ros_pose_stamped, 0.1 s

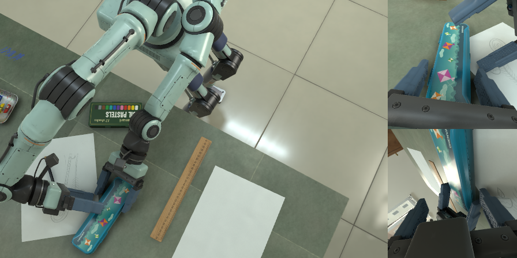R 29 -646 817, 79 32 -52, -57 9 -82, 94. L 62 -610 784, 1 -87 -50, -99 4 -10, 82. Camera 330 -640 1864, -16 27 -95, 87 49 0
right_pose: {position: {x: 0.0293, y: -0.6463, z: 0.8172}, orientation: {x: -0.641, y: 0.590, z: -0.213, w: 0.443}}
right_gripper: {position: 0.0936}
left_pose: {position: {x: 0.0619, y: -0.6100, z: 0.7840}, orientation: {x: 0.578, y: -0.643, z: 0.378, w: 0.330}}
left_gripper: {position: 0.0819}

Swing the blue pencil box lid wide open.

right_pose: {position: {x: 0.0294, y: -0.6463, z: 0.8167}, orientation: {x: -0.641, y: 0.590, z: -0.213, w: 0.443}}
right_gripper: {position: 0.0938}
left_pose: {position: {x: 0.0619, y: -0.6101, z: 0.7838}, orientation: {x: 0.578, y: -0.643, z: 0.378, w: 0.330}}
left_gripper: {position: 0.0419}
